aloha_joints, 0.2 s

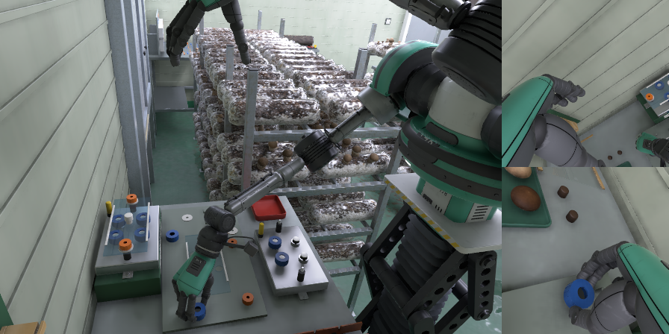R joints 42 8 -50 48 53 -42 -26, 568 -15 30, 0 1 -100, 69 72 1, 31, tips 15 24 124, 23 71 125, 7 69 125, -10 40 63, -21 39 57. L joints 121 5 -85 61 -98 91 -124, 533 -50 605, 0 0 -100, -100 0 0, 96, tips 15 12 123, 21 -106 124, 4 -106 125, -13 -107 122, -28 -104 102. Torso joints 448. Base. Camera 603 526 720, -22 -85 -48, -97 22 6
[2.103, 0.094, -1.484, 1.072, -1.707, 1.585, -2.170, 1.00, 0.015, 0.012, 0.123, 0.021, -0.106, 0.124, 0.004, -0.106, 0.125, -0.013, -0.107, 0.122, -0.028, -0.104, 0.102, 0.741, 0.138, -0.869, 0.837, 0.919, -0.732, -0.454, 0.32, 0.015, 0.024, 0.124, 0.023, 0.071, 0.125, 0.007, 0.069, 0.125, -0.010, 0.040, 0.063, -0.021, 0.039, 0.057, 0.448, 0.000, 0.000, 0.000]

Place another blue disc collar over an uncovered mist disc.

[2.104, 0.092, -1.483, 1.072, -1.707, 1.586, -2.168, 1.00, 0.015, 0.012, 0.123, 0.021, -0.106, 0.124, 0.004, -0.106, 0.125, -0.013, -0.107, 0.122, -0.028, -0.104, 0.102, 0.713, 0.205, -0.867, 0.965, 0.952, -0.795, -0.491, 0.17, 0.016, 0.037, 0.121, 0.023, 0.065, 0.124, 0.006, 0.061, 0.122, -0.010, 0.040, 0.060, -0.020, 0.040, 0.055, 0.448, 0.000, 0.000, 0.000]
